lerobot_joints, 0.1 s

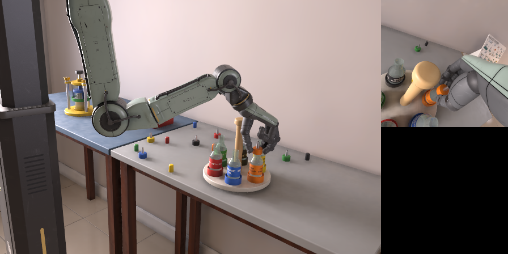R joints 26 0 115 3 -77 -3, 531 -191 133, 2 1 -100, 92 -39 1, 26, tips 20 33 148, 32 77 150, 7 78 149, -13 52 68. Torso joints 744. Base. Camera -277 -937 561, 56 77 -32, 82 -58 4
{"j1.pos": 26.4, "j2.pos": 0.2, "j3.pos": 114.6, "j4.pos": 2.7, "j5.pos": -77.1, "j6.pos": -2.9, "grip.pos": 23, "thumb_x.pos": 19.7, "thumb_y.pos": 32.5, "thumb_z.pos": 148.2, "index_x.pos": 31.8, "index_y.pos": 76.9, "index_z.pos": 149.9, "middle_x.pos": 6.9, "middle_y.pos": 78.4, "middle_z.pos": 149.4, "ring_x.pos": -13.5, "ring_y.pos": 52.2, "ring_z.pos": 67.5, "t1.pos": 744.3, "forward.pos": 0.0, "left.pos": 0.0, "turn_left.pos": 0.0}

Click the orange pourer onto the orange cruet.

{"j1.pos": 26.4, "j2.pos": 0.2, "j3.pos": 114.7, "j4.pos": 2.7, "j5.pos": -77.2, "j6.pos": -2.9, "grip.pos": 34, "thumb_x.pos": 19.8, "thumb_y.pos": 27.0, "thumb_z.pos": 148.4, "index_x.pos": 30.8, "index_y.pos": 84.2, "index_z.pos": 149.9, "middle_x.pos": 7.9, "middle_y.pos": 85.4, "middle_z.pos": 149.5, "ring_x.pos": -13.5, "ring_y.pos": 49.2, "ring_z.pos": 74.5, "t1.pos": 744.5, "forward.pos": -0.1, "left.pos": 0.0, "turn_left.pos": 0.0}
